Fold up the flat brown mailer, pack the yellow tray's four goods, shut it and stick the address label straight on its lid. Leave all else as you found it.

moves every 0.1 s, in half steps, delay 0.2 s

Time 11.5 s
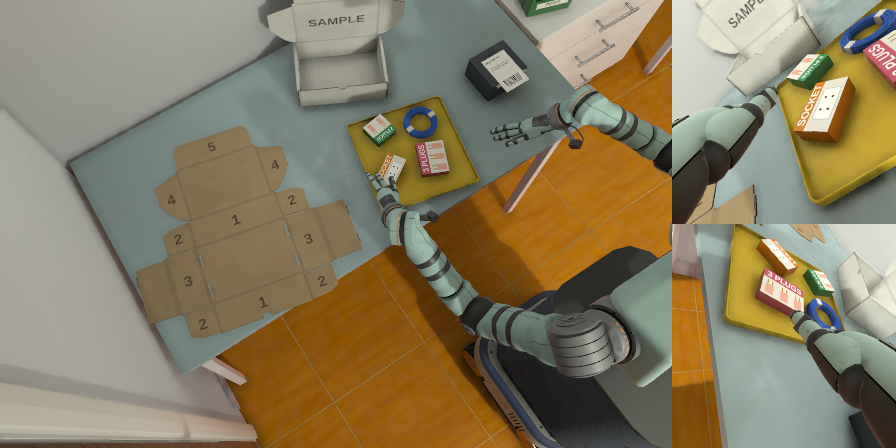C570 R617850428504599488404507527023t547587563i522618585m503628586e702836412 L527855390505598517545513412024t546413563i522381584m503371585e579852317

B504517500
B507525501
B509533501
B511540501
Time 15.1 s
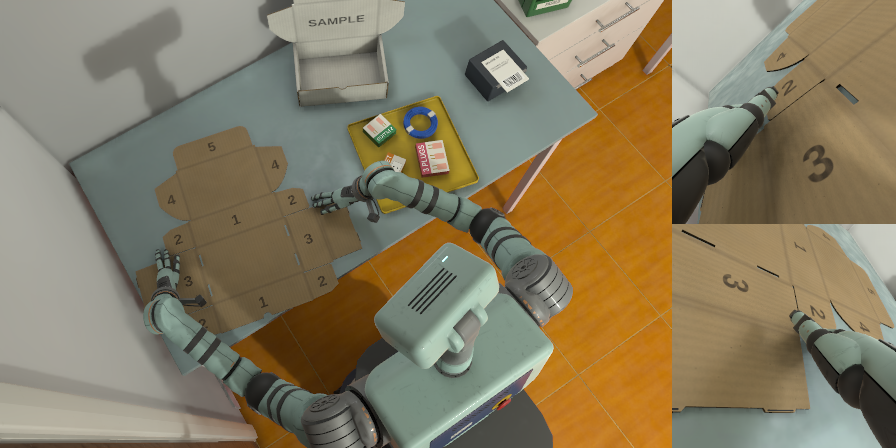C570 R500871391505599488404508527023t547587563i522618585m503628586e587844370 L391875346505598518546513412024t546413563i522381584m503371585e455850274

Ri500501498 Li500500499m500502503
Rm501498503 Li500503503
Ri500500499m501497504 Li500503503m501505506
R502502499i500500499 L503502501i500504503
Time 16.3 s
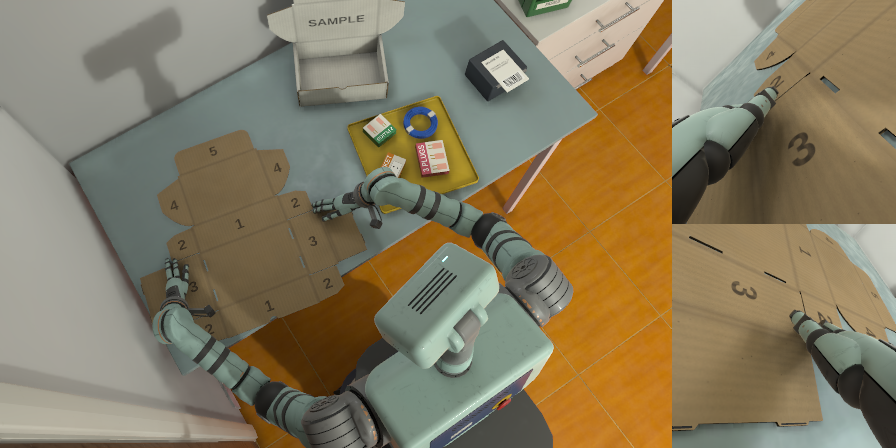C570 R501871387504599488403507523024t547587563i523620581m503628587e589847367 L398875339506599515544511411025t546413563i522381583m504371586e459854269

R532498494499484498500i500500501 L544490443488506496500i500498500m500503503
R531498492500482500500m500498502 L543490441487504494500i500498500e518512469
R531498492502480499500 L543488441487502494500i499501502m500503503e519510471
R529498493501480497500 L544488443488502496500e519510466
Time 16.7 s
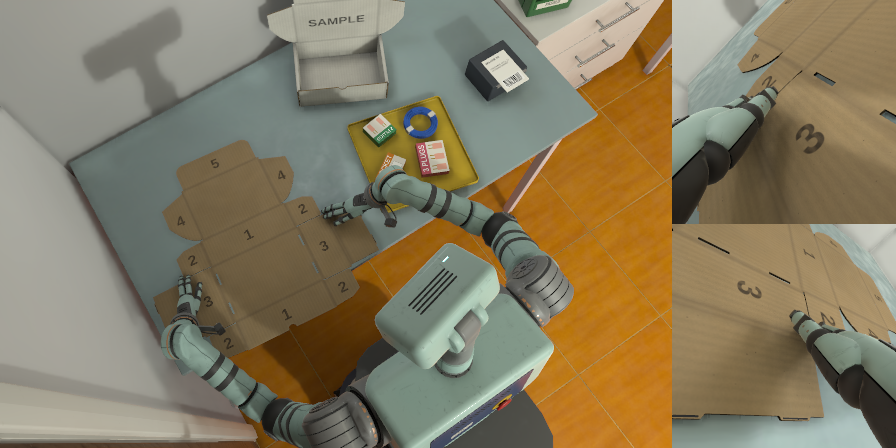C570 R508871386506599489401507512024t547587563i523620582m504628587e595847368 L408873326509599507540503408026t546413563i523378580m504371586e463858260

R523498495499482498500i500501499m500499501 L541492450490500495500
R518498495497484499500i500500499 L533494459491500494500i500501500
R511498498500490500500 L520494475493500497500i500501500
Rm501499501 Li501497496
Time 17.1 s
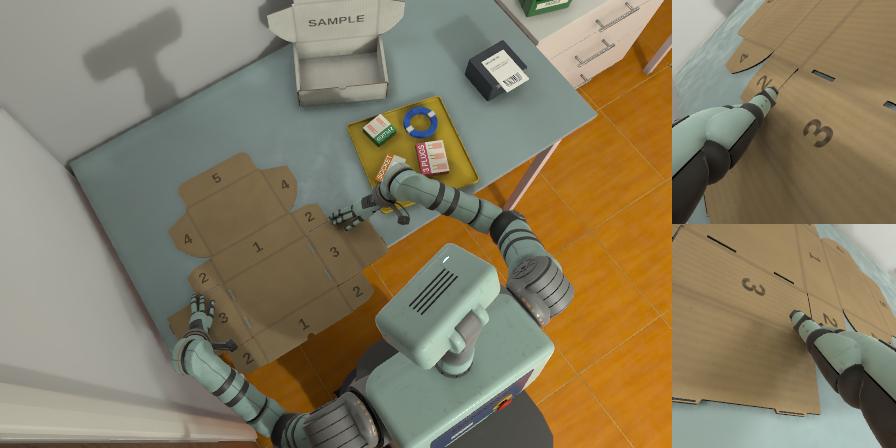C570 R514871385507599490400507497025t547587563i523621581m503628586e600846369 L416872314512599499539495408024t546413563i522382584m504372586e468860252

hold
Li501496495
hold
Li500501500
R502500499
R502500499499500498500m500500501
Li500496495
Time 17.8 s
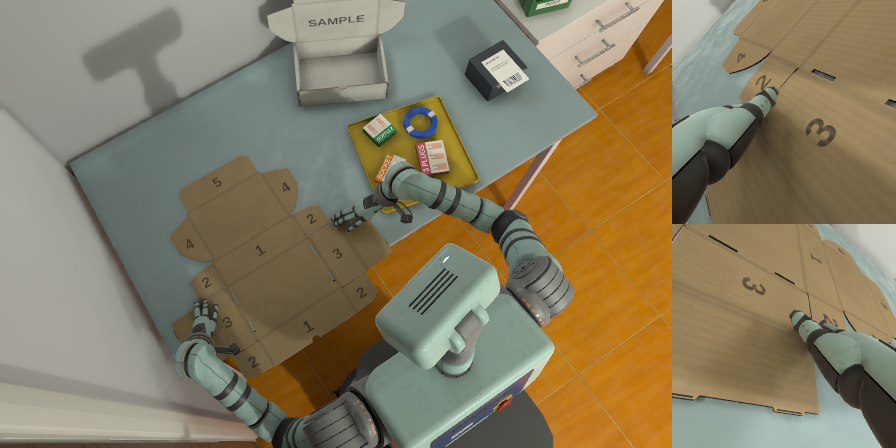C570 R515871385508599491400507494024t547587563i523621581m504628586e600845369 L418871312512599498539493408024t546413563i523382584m504372586e469860250

Rm500499501
Li500496494
Rm501500500 Li500497496
R500494504m500500499 L503482498500502500500i500501500
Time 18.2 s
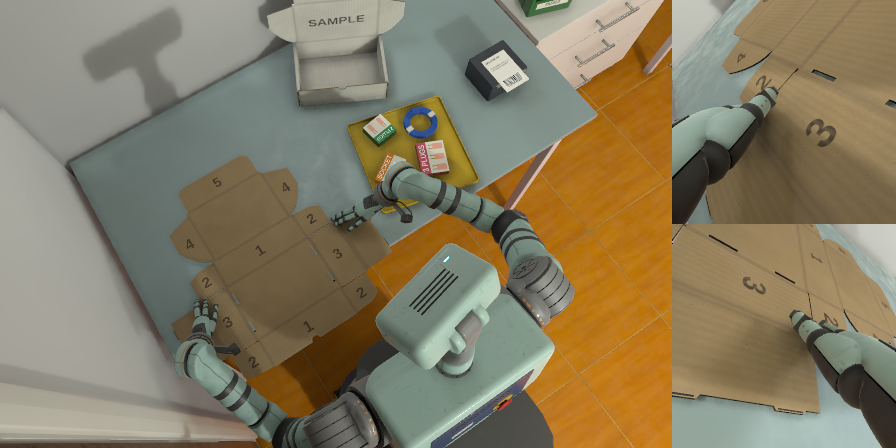C570 R515871385508599490400507494025t547587563i523621581m504629586e600845369 L418871312512599498539493408024t546413563i522382584m504372586e469860250

R500486514 L510452493500506500500
R500482522500496500500 L526448488500516500500m500499499e478490488
R499484524501494502500m500503496 L549472483501528502500i501496495m500497498e503500479
R498490523500492504500 L565492479504536502500e520506468
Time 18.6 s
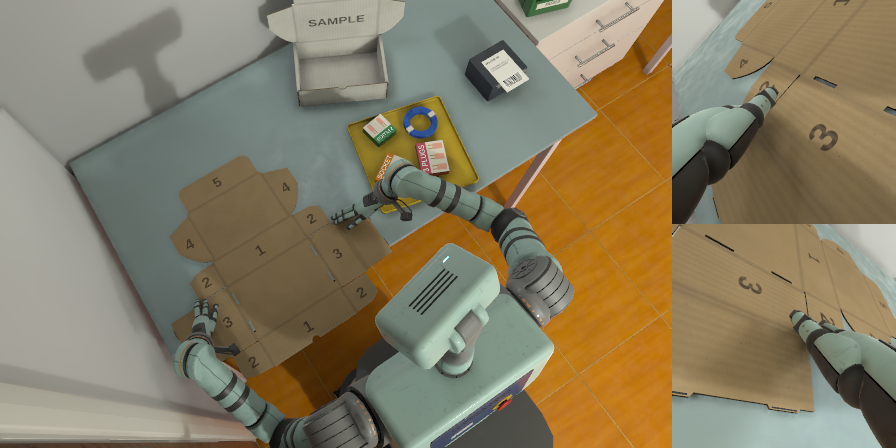C570 R514870386508599490400507494024t547587563i523621581m504627589e600844370 L419867312512599498537493408022t546413563i522383586m504374588e466859249

R495500522503490508500m500503496 L571500478504538502500m500499499e525506465
R492504522503488508500 L570502479504538502500e525504465
R491504520503486508500i500500501m500503496 L570502479504538502500i500501500m500500499e523502466
R491504520503486508500 L567502478503538501500i500498497e520502468
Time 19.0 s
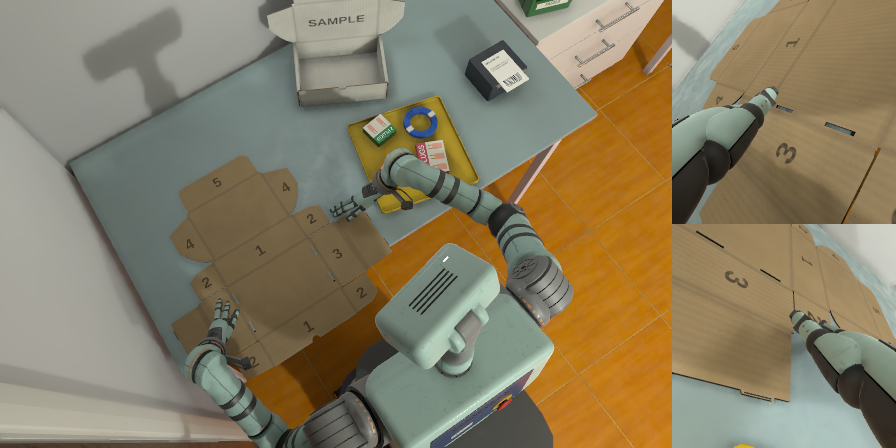C570 R514869392505599491401504488024t547587563i523621581m504627588e598843372 L431864308509600497514496401024t546413563i522382584m504371586e469860242

R492506522501486509500 L561502480503538501500e516500473
R491504523501486509500 L553500482504538502500e511498476
R491504523503486508500i500500499 L547500484504538502500e506496480
R492506522503486508500i500501499 L542502487504538500500e499496484
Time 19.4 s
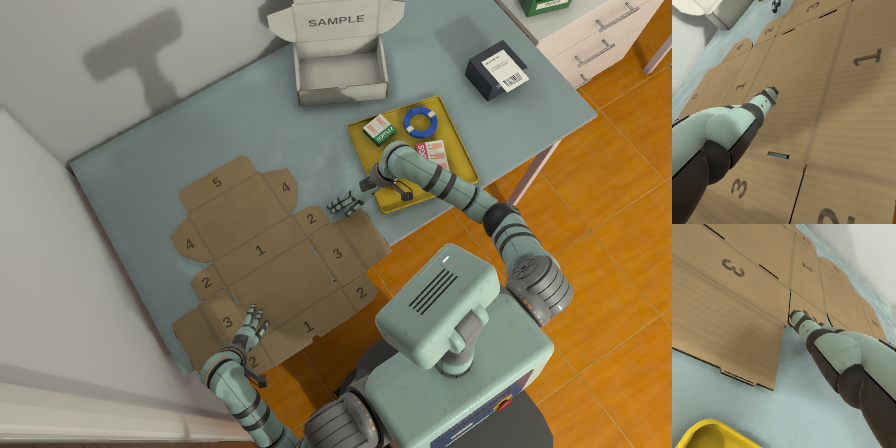C570 R511870397500600492403498477024t547587563i523621581m504627588e595842372 L445864303505600497486498401024t546413563i522382585m504371585e474861235

R492506522503488508500i500500499 L536502489504538500500e496494486
R492504522503488508500 L533502488504538500500e492494488
R492504522503486508500 L533500488504538500500e492494488
R492504522503486508500 L533502488506538501500e492494491
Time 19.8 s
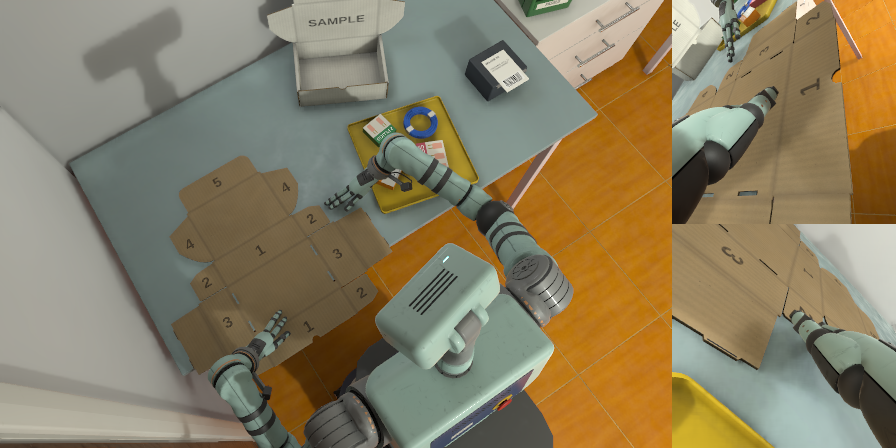C570 R509872402495600493406493467024t547587563i523621581m504627588e590841373 L454865301503600499458501409024t546413563i522382585m504371585e475860231

R492504522503488508500 L531504489504536502500e493494493
R495504515503490508500 L526514493503528501500e503500498
L514530496502514499500e526510507
L504536500e535514513
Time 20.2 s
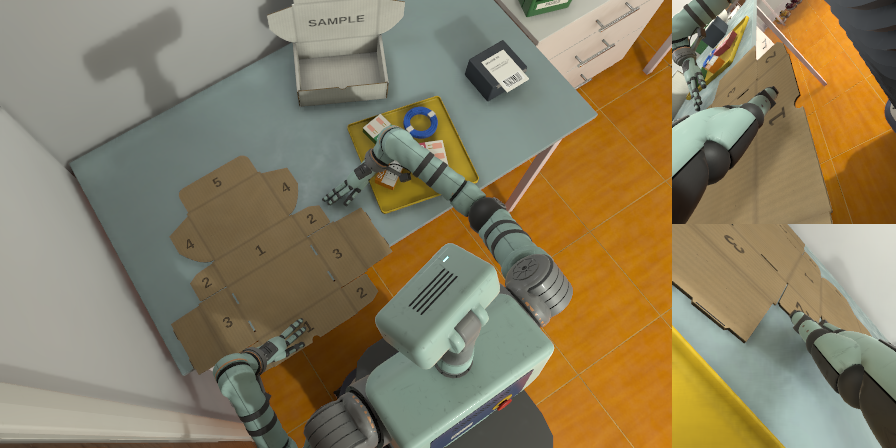C570 R507874407490599494410488457024t547587563i523620581m504627588e585839375 L461866299502600502434503425024t546413563i522382585m504371585e474859228

R502496499 L502530499500500500500e529512512
L500526500e525508513
L500524500e523508514
L500524500e522506512
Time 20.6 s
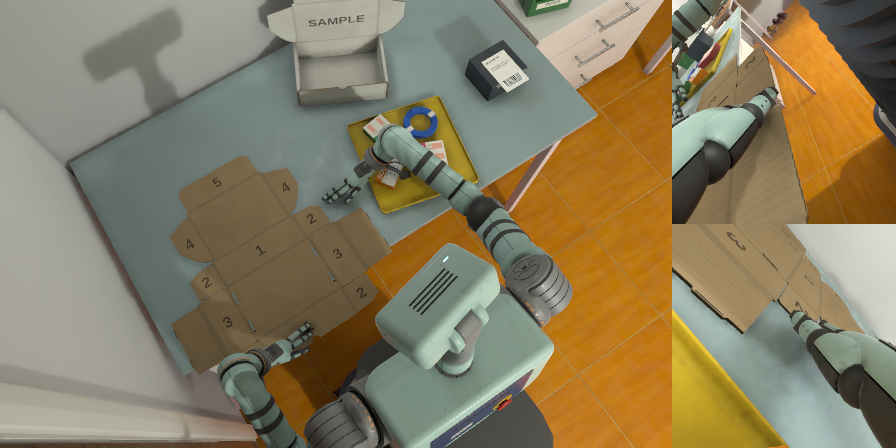C570 R506874408488599494412486455024t547587563i523620581m504627588e585839375 L462873298503600503429504430024t546413563i522382584m504371585e481861230

L500526500i500501500e515506509
R486500493498500504500 L500518500i500498497m500501502e510502505
R460504478495498508500 L500508500
R441506467495496510500 Lm499502503
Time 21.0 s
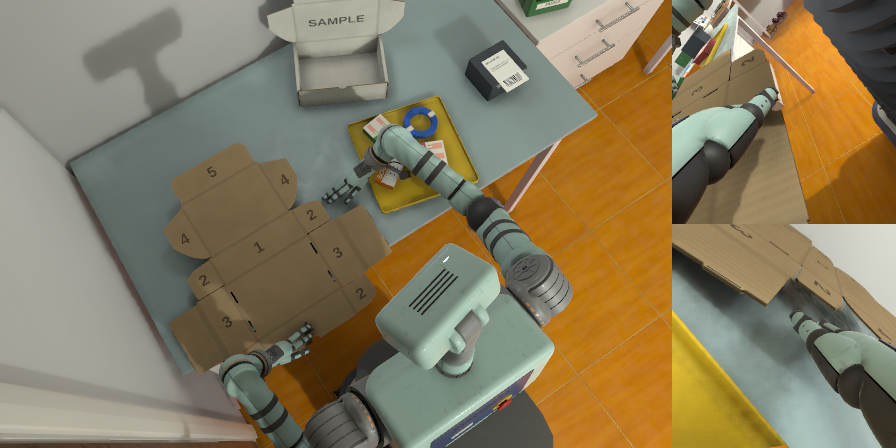C570 R506874408488599494412486455024t547587563i523620581m504627588e585838375 L462879299503600503429505430025t546413563i522382585m504370583e486862231

R436508463493496512500 Lm499503504
R437508465493496512500
R437506465494496513500 Lm499503504
R438506466496496512500
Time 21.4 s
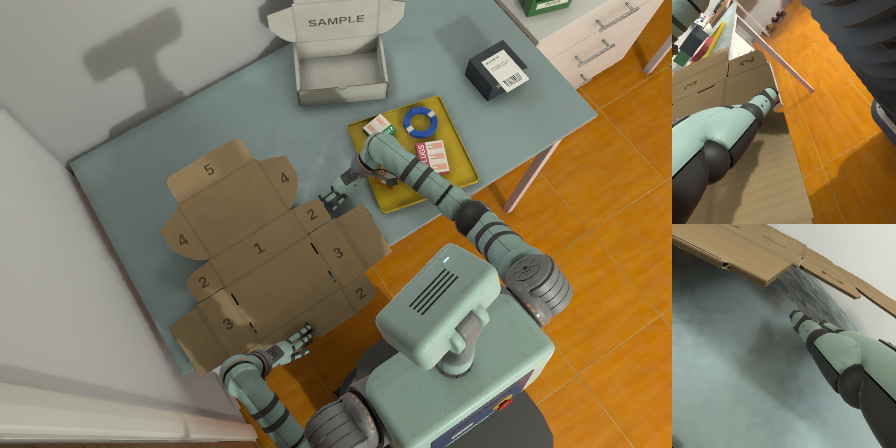C570 R495876402481598489414478454024t547587563i523620581m504627588e576839372 L462881299503600503429504430025t546413563i522382585m504370584e486862232

R438504471497498509500 Lm498504504
R439504473497500507500 Lm498505505
R439504473497500507500 Lm499504504
R440502474499502506500 Lm499501501
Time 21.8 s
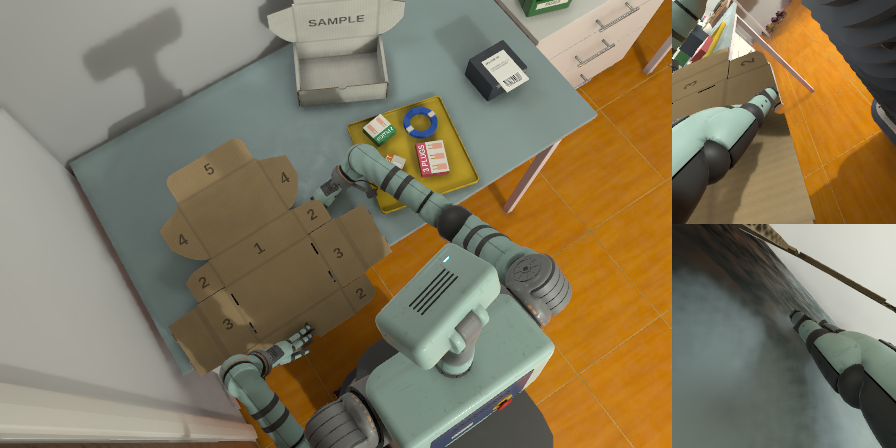C570 R480878395474595485417469453024t547587563i523620581m504627588e565837369 L462880299503600503429504430024t546413563i522382585m504371586e486862232

R443500475502506503500 Lm499500499
R458500479504506502500 L502486499
R482498490502504503500 L503466498m498500500e462488482
R498496497501502502500m499502498 L503452498m498501501e448484479
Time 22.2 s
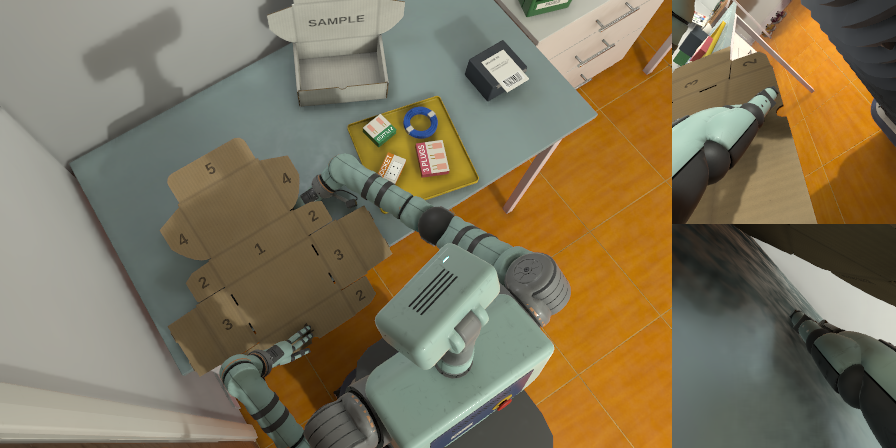C570 R466880389470594484417466455024t547587563i523620581m504627588e554831366 L462881299503600503429504430024t546413563i522382585m504372587e486862232

R503496498m499502497 L503448498i500501500e450484485
Rm500500499 L500450504498498501500i500498497m500499499e450484497
Rm500500499 L495452518495494503500m501498498e444484513
Rm500501498 L488456536490488507500e434484533
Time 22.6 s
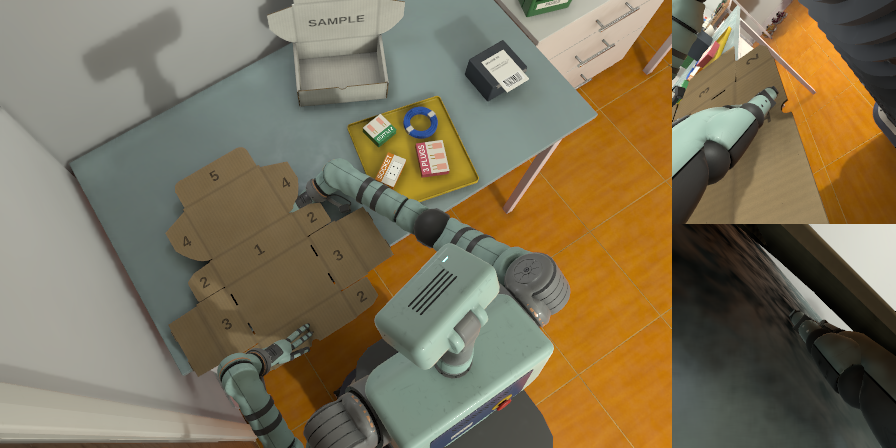C570 R464880388469594486417466456025t547587563i523620581m503628587e552832365 L462872298503600503429504430023t546413563i522382585m502373587e477859227

Rm500502497 L480460558487480509500
L476462573484474513500
Rm500502496 L473464577483474514500e419468581
Rm500502496 L473464577483474514500e428462587
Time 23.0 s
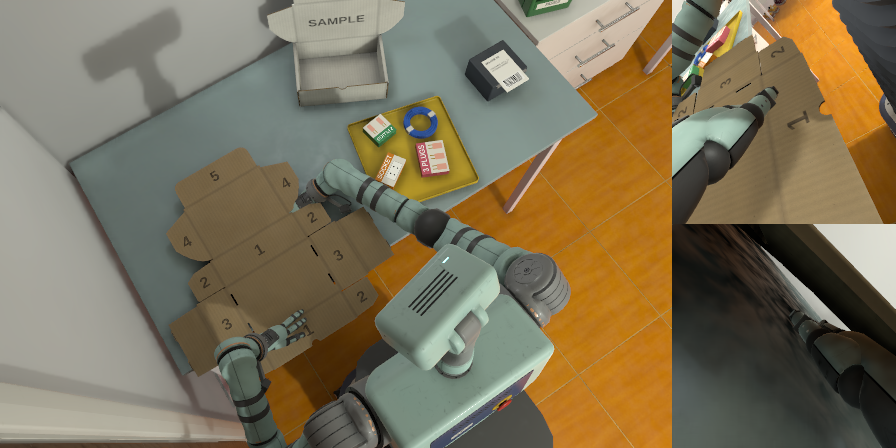C570 R464880388469594486417466456024t547587563i523620581m503627588e552831365 L459863306498600495436495423024t546413563i522382585m503371585e462855234

Rm500502496 L474466574484474513500e436458585
Rm500502495 L480482558488480510500e461470565
Rm500502497 L490506533494490506500
Rm500502497 L499524513499496503500
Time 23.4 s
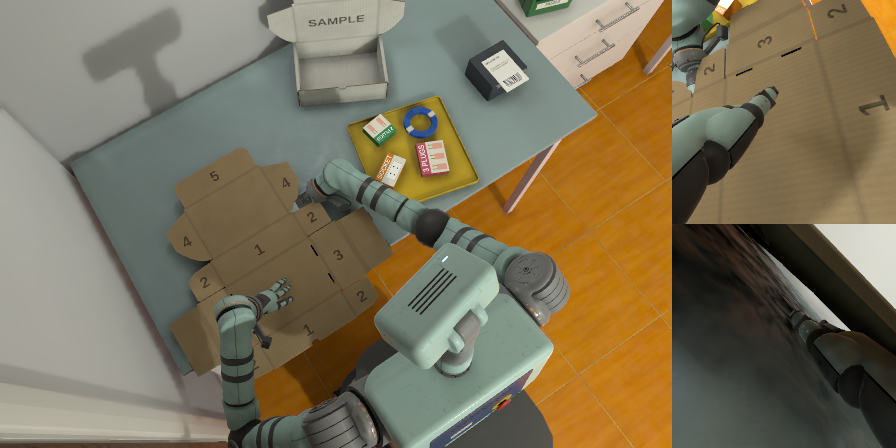C570 R464880388469594486417466456024t547587563i523620581m504628587e552832365 L453855323491598480454478414024t546413563i522382585m503371585e445846251

Rm500500501 L501534502
L502538499
L502538499e540530500
L503540498e542530502
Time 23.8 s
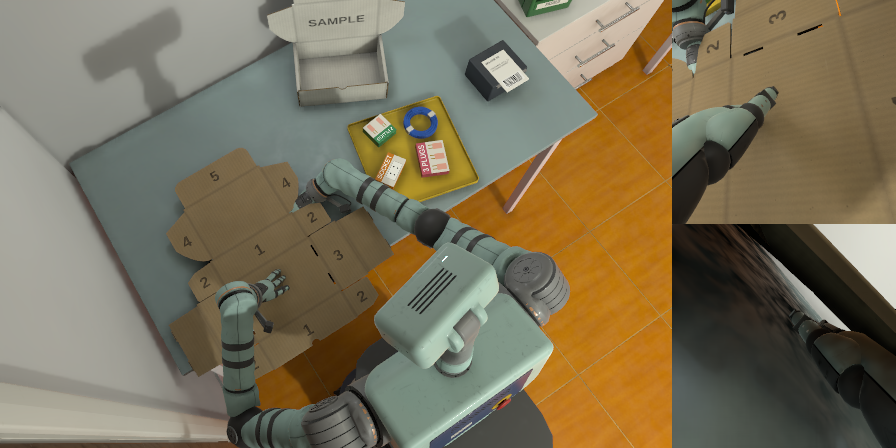C570 R464880388469594486417466456026t547587563i523620581m504630584e553832365 L451860327490597477459474413024t546413563i522382585m503371585e447848255

L504542500m501501502e539526501
R501484497497498502500 L503536501m502502503
R494468494494494506500 L502520499i501498497m502503505
R495460489494494506500 Lm502504506
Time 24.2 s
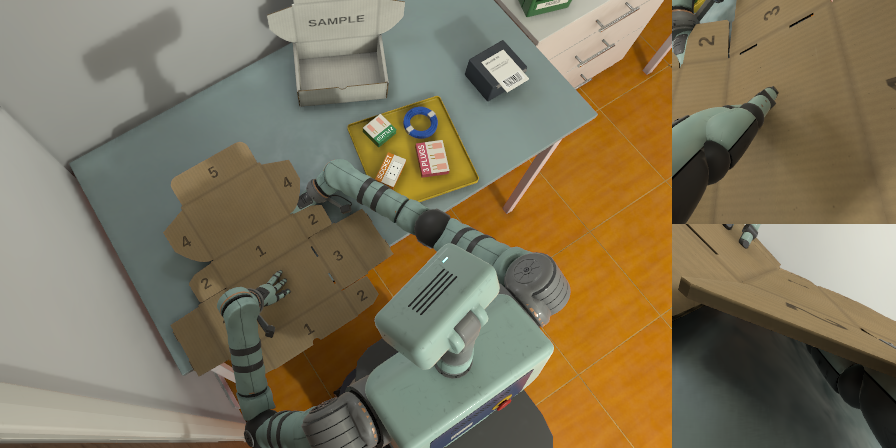C570 R464880388469594486417465456025t547587563i523620581m504629586e552832365 L451868327490597479459477412026t546413563i522381584m502367580e456854254

R501458483496496505500 Li500503502m502505507
R508464476 Li500501500m502508510
R514470467498500501500 Li499503502m501509511
R518478462t504500497 Li499501499
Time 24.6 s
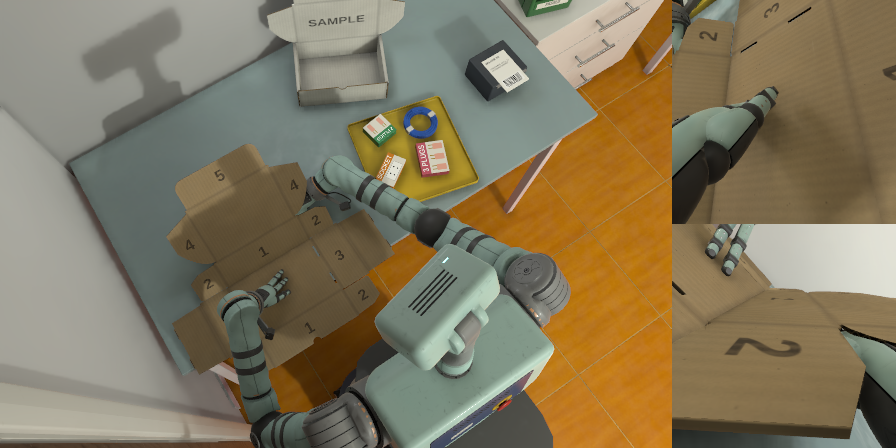C570 R463874386465592481420460454026t544587565i523620581m504629586e553832365 L451870327491598481458479411029t546413563i523379581m504365578e458855254

R520486461e538530497 Li499500498
R516490466t507499497e531518504 Li499500498m502509511
R510496482t508499497e516508502 Li499500498m502510512
R503498493t508499497 Li499501498m501511513
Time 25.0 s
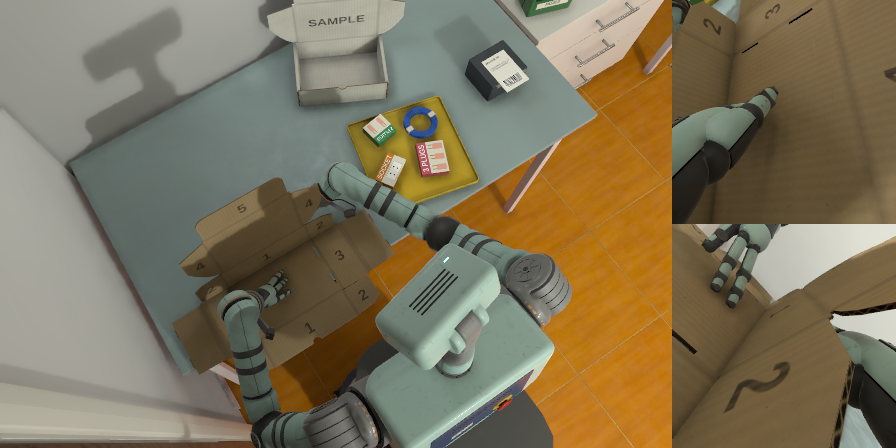C570 R466869378465592481420460455024t541588564i523620581m504629586e561840363 L451869327491598482458480411028t546413563i523379581m503366579e458855254

Rt508499497 Li499500497m501512514
Rt507498498 Lm501513514
Rt507498499 Li499498495m501514515
R498500511 Li500498499m500515516
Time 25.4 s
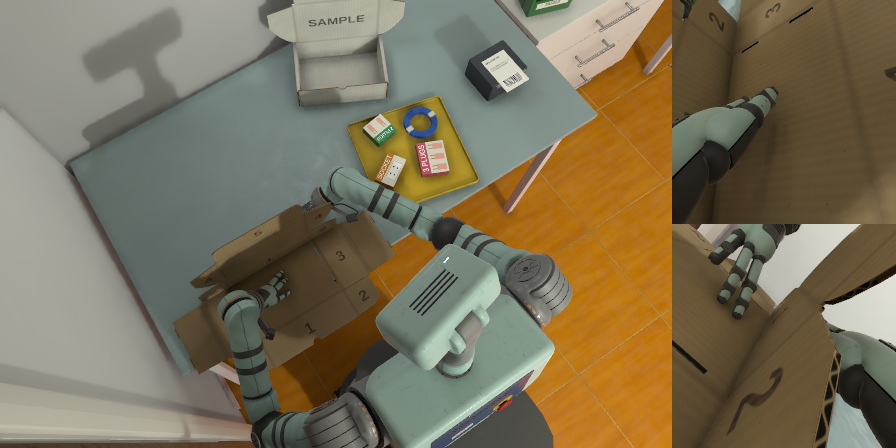C570 R467869376465591480420460455024t545588561i523620581m504629586e563841363 L451870327491598482458480411028t546413563i523379579m504366579e458855254

R487504535 Lm499516517
R483514547 Li500502505m499517518
R484528546t504498500
R499532539503500498500t504498501 Lm499518519
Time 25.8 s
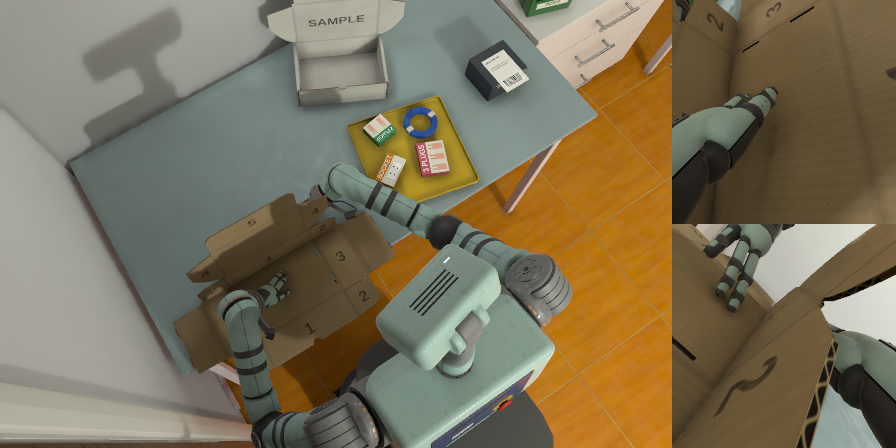C570 R465869379465591480420460455024t548588561i523620581m504629586e560838364 L451870327491598482458480411029t546413563i522377577m505366579e458855254

R517530530504500495500 Lm499519519
R535522525506500494500t502499501 Lm498520519
R550510522 Li500501502m498521520
R559504521502498496500 Lm498524522
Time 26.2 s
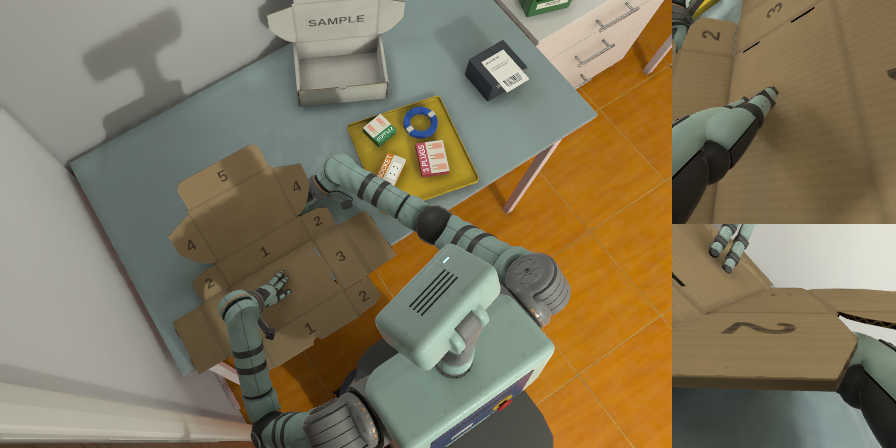C570 R465876388467592480420461455026t551586562i523620581m504629586e553830367 L451869327491598482458480411028t546413563i522379580m505367580e458855254

R559502521502496496500t499500500
R559500521502498496500
R560498519501504494500 Lm499524521
R560496519501506494500t498501500 Lm499525521
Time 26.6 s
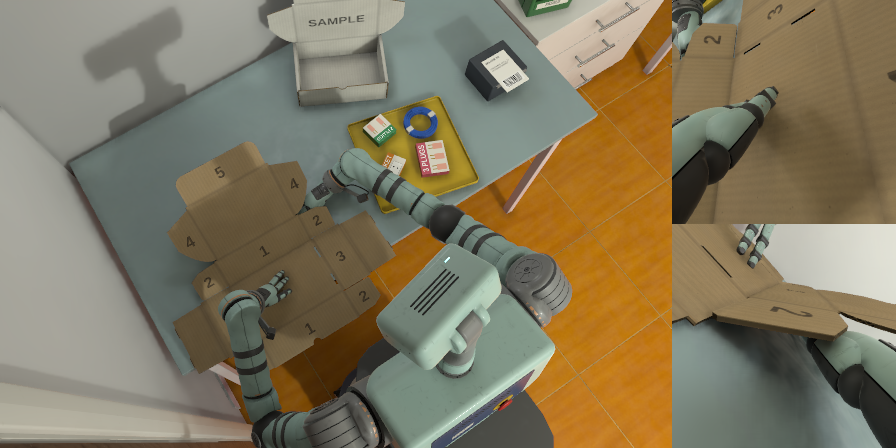C570 R476878393470594483419465452026t550586563i523620581m504629586e562835369 L451869328491598482458480411027t546413563i522379582m504368582e458855254

R560496519503508493500 Li501501500
R560496519503510493500 Li501500500m499526522
R559496517503510493500 L497516495i501499498m499527522
R545496514502508496500t500500499 Li500500499
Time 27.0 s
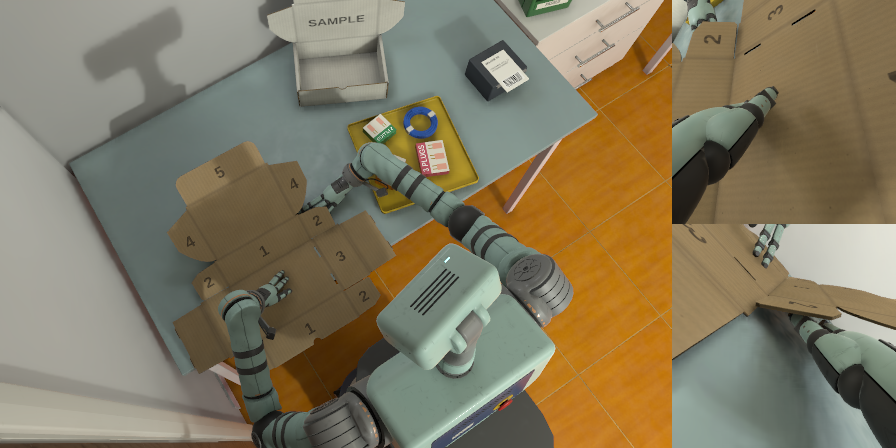C570 R490878398473595486416469456025t547587563i523620581m504629586e575841370 L451869328491598483458481411026t546413563i522380582m504369583e458855254

R520496506i500499501 Lm499527522
Ri500500501 Lm499528522
hold
L496516493m499529522
